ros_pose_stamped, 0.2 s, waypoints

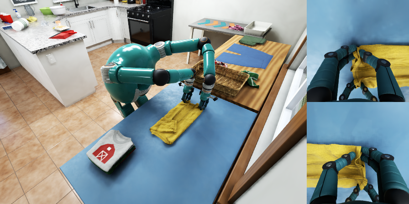R 407 164 798, 0 -5 -100, 0 100 -5, 11, tips 0 -14 145, 12 15 146, -12 14 147. L 541 170 799, 1 -7 -100, 0 -100 7, 4, tips 0 10 146, 12 -11 147, -12 -12 147. Base. Camera 838 -640 1574, -52 54 -66, 73 68 -3
right_pose: {position: {x: 0.4071, y: 0.1636, z: 0.7984}, orientation: {x: 0.002, y: 1.000, z: -0.025, w: 0.002}}
right_gripper: {position: 0.0110}
right_thumb: {thumb_x: 0.0000, thumb_y: -0.0138, thumb_z: 0.1448}
right_index: {index_x: 0.0115, index_y: 0.0149, index_z: 0.1463}
right_middle: {middle_x: -0.0115, middle_y: 0.0136, middle_z: 0.1465}
left_pose: {position: {x: 0.5409, y: 0.1704, z: 0.7986}, orientation: {x: 0.999, y: 0.001, z: 0.005, w: 0.033}}
left_gripper: {position: 0.0045}
left_thumb: {thumb_x: 0.0000, thumb_y: 0.0099, thumb_z: 0.1458}
left_index: {index_x: 0.0115, index_y: -0.0114, index_z: 0.1470}
left_middle: {middle_x: -0.0115, middle_y: -0.0120, middle_z: 0.1468}
base: {forward: 0.0000, left: 0.0000, turn_left: 0.000}

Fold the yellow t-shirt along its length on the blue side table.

right_pose: {position: {x: 0.4074, y: 0.1600, z: 0.7964}, orientation: {x: 0.003, y: 1.000, z: -0.025, w: 0.002}}
right_gripper: {position: 0.0037}
right_thumb: {thumb_x: 0.0000, thumb_y: -0.0103, thumb_z: 0.1453}
right_index: {index_x: 0.0115, index_y: 0.0109, index_z: 0.1463}
right_middle: {middle_x: -0.0115, middle_y: 0.0086, middle_z: 0.1465}
left_pose: {position: {x: 0.5408, y: 0.1680, z: 0.7976}, orientation: {x: 0.999, y: 0.000, z: 0.005, w: 0.032}}
left_gripper: {position: 0.0004}
left_thumb: {thumb_x: 0.0000, thumb_y: 0.0039, thumb_z: 0.1459}
left_index: {index_x: 0.0115, index_y: -0.0054, index_z: 0.1470}
left_middle: {middle_x: -0.0115, middle_y: -0.0065, middle_z: 0.1469}
